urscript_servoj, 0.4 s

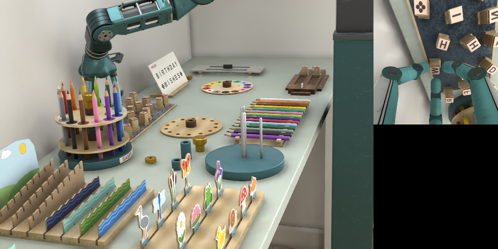R joints -32 33 48 -40 -76 -93, 524 201 54, 0 0 -100, -70 72 0, 26, tips 0 -22 153, 19 11 153, -18 11 153. Torso joints 811. Base. Camera -179 1640 515, 30 -90 -31, -95 -29 -6
servoj([-0.5671, 0.5803, 0.8369, -0.7062, -1.3266, -1.6288])
rq_move(210)
set_thumb([0.000, -0.022, 0.153])
set_index([0.019, 0.011, 0.153])
set_middle([-0.018, 0.011, 0.153])
set_torso([0.811])
set_base([0.000, 0.000, 0.0000])

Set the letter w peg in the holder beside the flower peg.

servoj([-0.5651, 0.6008, 0.7544, -0.7180, -1.2823, -1.5814])
rq_move(208)
set_thumb([0.000, -0.022, 0.152])
set_index([0.020, 0.011, 0.153])
set_middle([-0.019, 0.011, 0.153])
set_base([0.000, 0.000, -0.0003])
